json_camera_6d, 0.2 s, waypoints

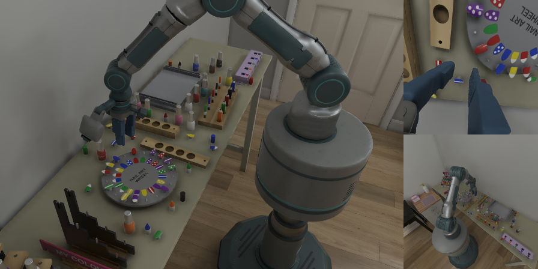R -267 19 1212, -11 77 63, -47 52 -71, 34. Base. Camera 1672, 5 -76 -64
{"arm": {"position": [-0.267, 0.019, 1.212], "rotation": [0.877, 0.374, -0.302, -0.468, 0.523, -0.713], "gripper": 0.034}, "base": [0.000, 0.000, 0.000]}

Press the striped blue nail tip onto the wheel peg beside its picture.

{"arm": {"position": [-0.302, 0.018, 1.238], "rotation": [0.937, 0.263, -0.231, -0.341, 0.537, -0.772], "gripper": 0.034}, "base": [0.000, 0.000, 0.000]}
